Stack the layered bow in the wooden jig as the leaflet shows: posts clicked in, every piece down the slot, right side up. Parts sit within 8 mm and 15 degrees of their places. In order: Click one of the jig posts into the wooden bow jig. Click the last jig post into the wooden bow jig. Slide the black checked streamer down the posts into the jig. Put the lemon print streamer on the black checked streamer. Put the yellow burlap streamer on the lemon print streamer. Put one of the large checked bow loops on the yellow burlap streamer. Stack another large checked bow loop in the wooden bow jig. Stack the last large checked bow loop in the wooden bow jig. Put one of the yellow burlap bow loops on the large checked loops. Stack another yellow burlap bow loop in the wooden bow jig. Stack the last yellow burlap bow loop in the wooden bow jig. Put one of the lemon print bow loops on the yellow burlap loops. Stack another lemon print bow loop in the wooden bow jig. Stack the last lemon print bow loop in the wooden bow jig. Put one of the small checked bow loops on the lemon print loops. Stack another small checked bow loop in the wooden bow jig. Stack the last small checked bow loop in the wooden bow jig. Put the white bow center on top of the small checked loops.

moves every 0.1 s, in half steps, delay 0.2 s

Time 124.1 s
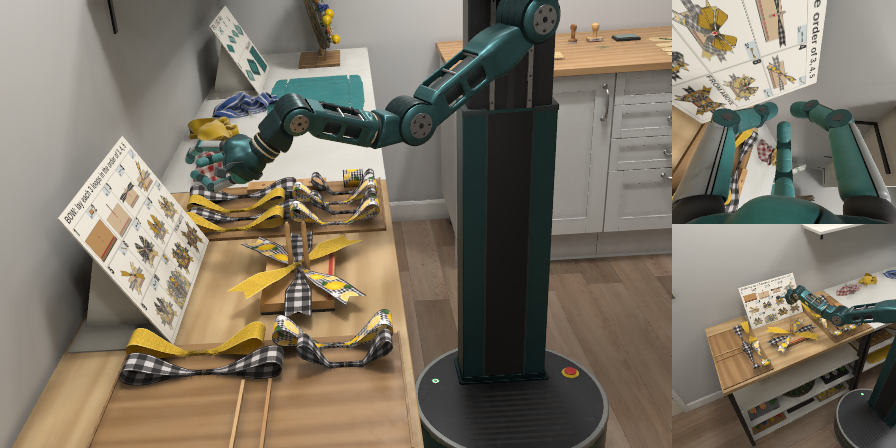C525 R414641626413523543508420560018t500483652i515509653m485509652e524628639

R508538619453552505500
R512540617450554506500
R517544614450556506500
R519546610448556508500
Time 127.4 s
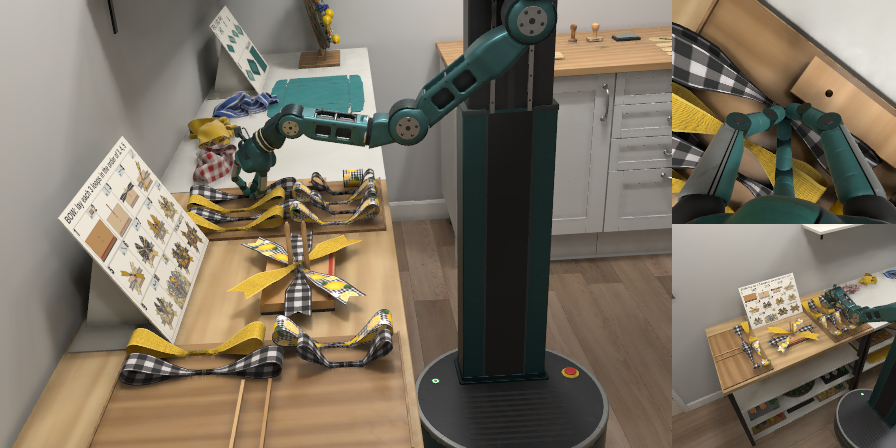C525 R428687700474590534597522514004t500493653i509505654m487507653e525642678

Rt500518488i473484479m528484480
Ri472484477m529483478
R502498500
R502490500i471483477
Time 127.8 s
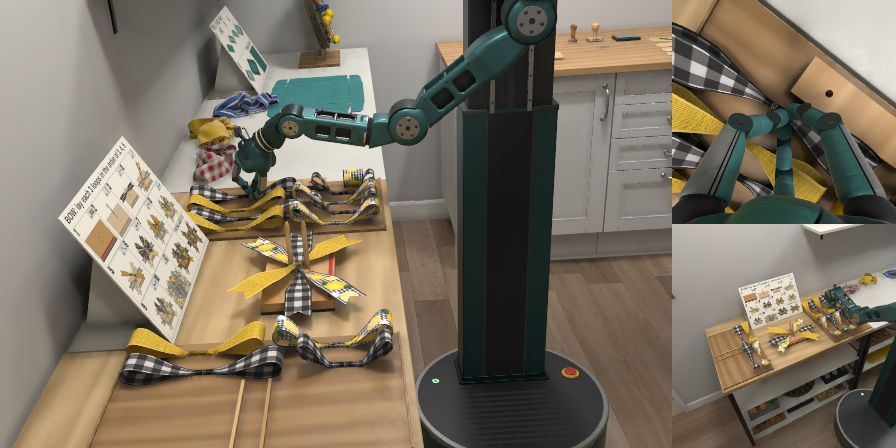C525 R428687700474590534597522514000t500500648i509505654m488507653e525642678

R500476500
R500464500
R500456500
R500454500
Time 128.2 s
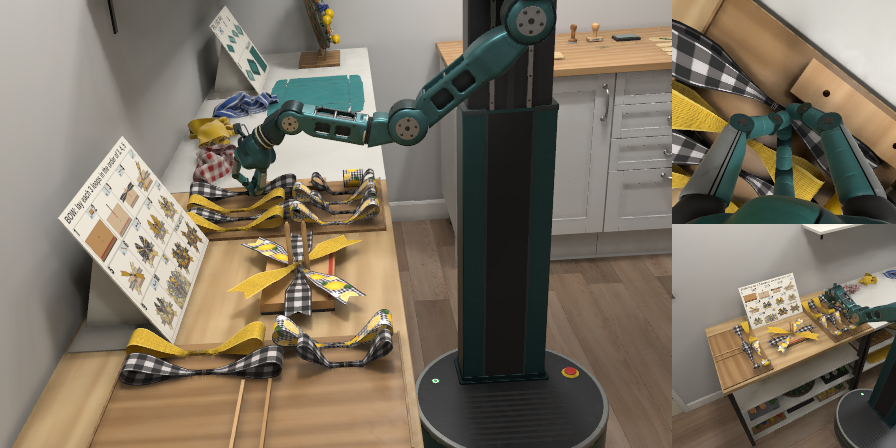C525 R428684700475591534597522514000t500501647i510506654m488507653e526642678

R500452500
R500454500
R499456494498498498500
R501462484496496497500
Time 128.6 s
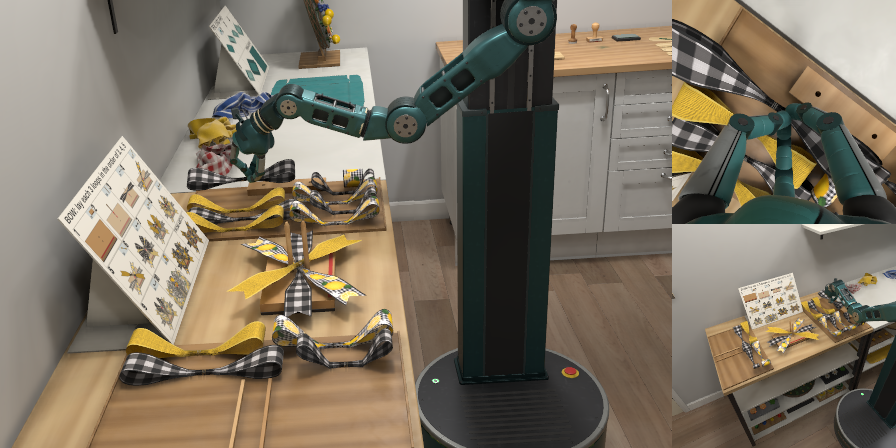C525 R428674700474591534597522514000t500501647i510506654m488507653e524641678

R501466470497492495500
R501472458495488493500
R501478441493482493500
R503486430491478491500
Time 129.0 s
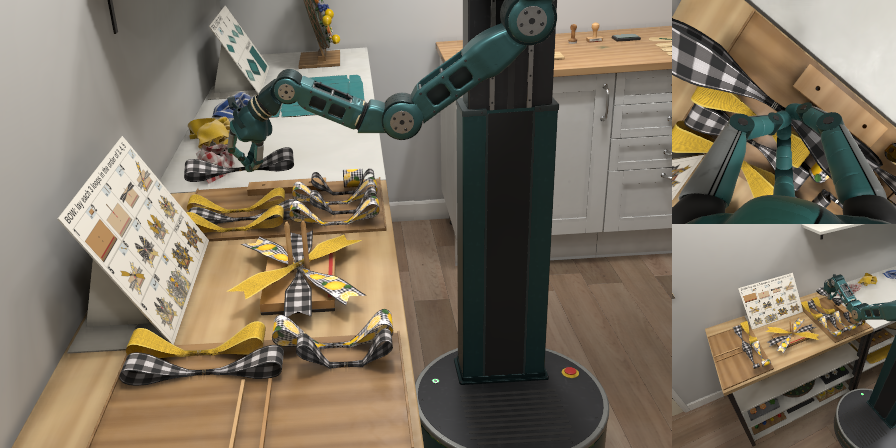C525 R428666696475592531596520517000t500501647i510506654m488507653e522638678

R504492420491474491500m528484479
R508494412490470488500
R513496405490468488500
R515494405489466490500
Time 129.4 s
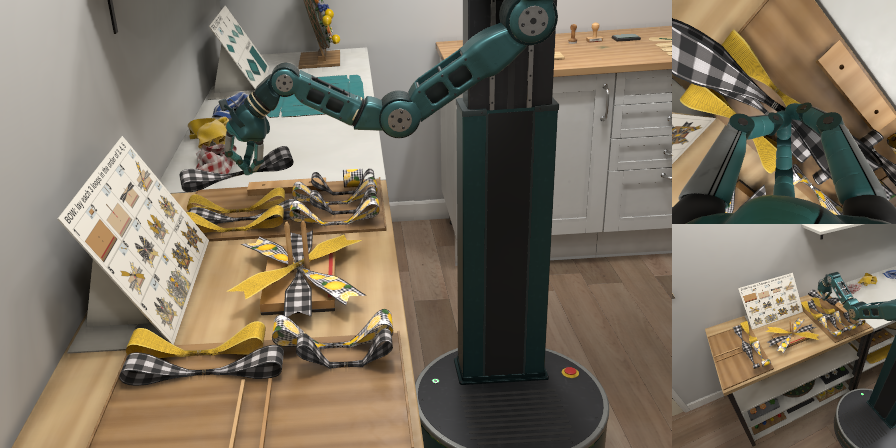C525 R429664680477595521593515533000t500501647i510506654m488507653e520636674

R519492408489466490500
R520488408489466490500
R524488411491464491500
R526486413491464493500
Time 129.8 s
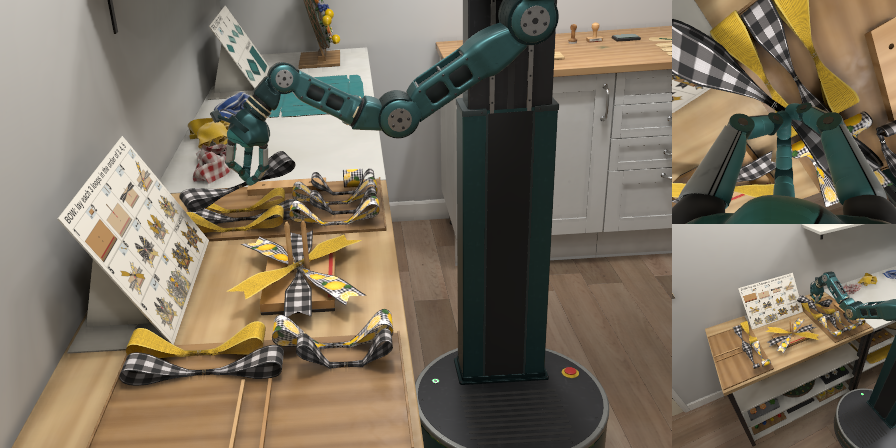C525 R433662660481598509583511554000t500501647i510506654m489507653e519634669

R527486417491464493500
R529484419491464493500
R532484422491464494500
R536482425491464494500
